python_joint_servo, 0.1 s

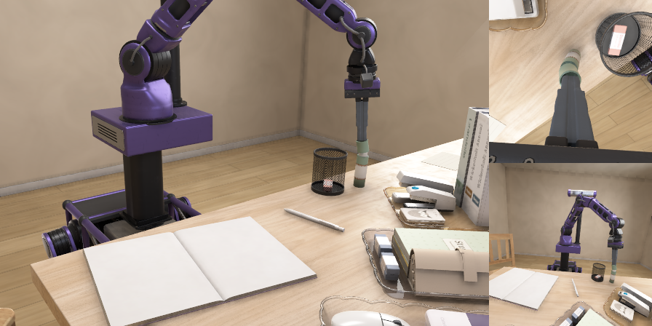R joints -28 38 9 87 -3 50 -94, 485 339 884, 4 10 -99, -75 -65 -10, 0. Torso joints 55. Camera 1202 -590 1193, -74 59 -32, 61 79 2
arm.servo_j([-0.492, 0.669, 0.165, 1.524, -0.060, 0.867, -1.637])
arm.gripper.move(0.000)
torso.move(0.055)

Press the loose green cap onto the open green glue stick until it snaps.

arm.servo_j([-0.530, 0.794, 0.142, 1.378, -0.085, 1.044, -1.610])
torso.move(0.053)
